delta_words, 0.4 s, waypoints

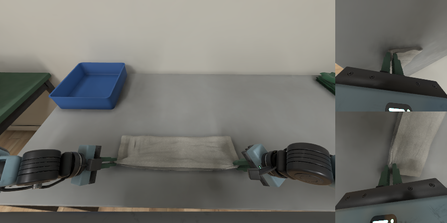R 262 489 167, -27 92 29, -48 -39 78, 9. L -207 489 179, 46 81 35, 4 -42 91, 7. Base. Head 0 49. Camera 519, 0 75 66, 100 0 0

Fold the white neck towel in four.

R left 3 up 3 away 5 tipaway 0 open 11 L up 3 away 6 tipaway 0 open 13 E500499
